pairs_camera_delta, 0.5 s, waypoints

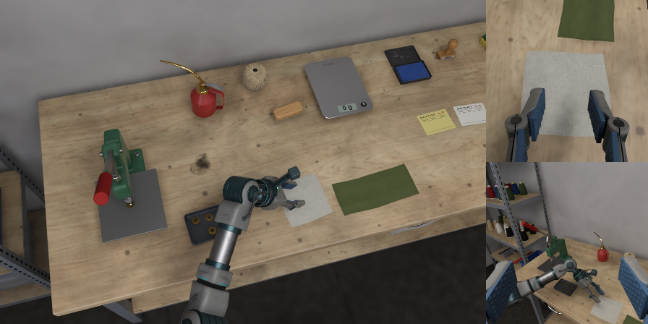R 418 140 552, -81 -51 29, 59 -67 45, 96. L 139 87 1156, 65 9 75, 34 85 -40, 44. Base. Camera 2043, 5 -44 -90

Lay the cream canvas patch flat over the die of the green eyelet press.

R: position x=+0 y=+0 z=+0 rotation rx=+0.0 ry=+0.1 rz=-0.1 | L: position x=-6 y=+22 z=+46 rotation rx=+0.2 ry=+0.1 rz=+0.0 | base forward=+0 left=+0 turn_left=+0.0
